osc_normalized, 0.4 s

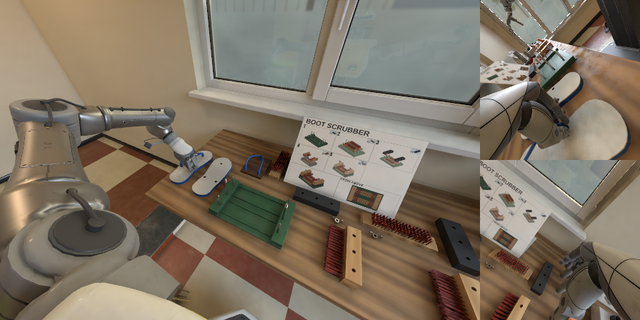R 520 -428 300, 0 0 -100, 100 0 0, 104, tips 9 -10 133, 25 112 135, 7 113 135, -11 113 131. L 515 544 37, 13 -7 -99, 1 100 -7, 1, tips 17 -40 134, 26 -58 135, 6 -58 135, -11 -47 60. Base. Head 30 40. Camera 126 43 579, 66 38 -64, 50 -87 0

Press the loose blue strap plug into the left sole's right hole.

[0.002, 0.002, 0.000, 0.000, 0.000, 0.000, -1.00, 0.000, 0.000, 0.000, 0.000, 0.000, 0.000, 0.000, 0.000, 0.000, 0.000, 0.000, 0.000, -0.002, 0.003, 0.013, 0.000, 0.000, 0.000, 0.64, -0.012, 0.149, 0.031, 0.014, -0.121, 0.020, 0.003, -0.115, 0.024, 0.000, 0.007, 0.046, 0.000, 0.000, 0.000, 0.000, 0.000]
